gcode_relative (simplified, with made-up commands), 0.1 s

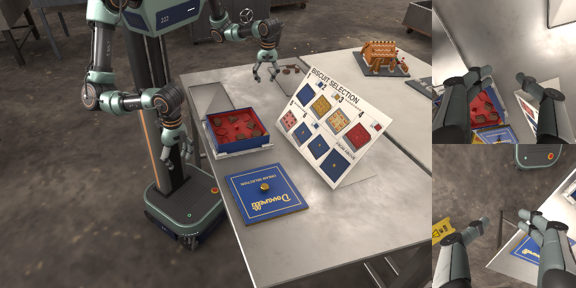R 402 -339 154, 0 0 -100, 0 100 0, 50, tips 0 -34 145, 12 33 146, -12 33 146. L 340 299 152, 0 -1 -100, 84 55 0, 40, tips 0 29 145, 12 -28 147, -12 -28 147. Base. Camera 961 -793 822, -50 58 -65, 78 63 -4

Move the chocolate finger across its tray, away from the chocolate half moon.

T1 G91 G1 X0.0 Y0.0 Z0.0 A0.0 B0.0 C0.0 S49.4
M100 (base) -1.8 4.6 2.4
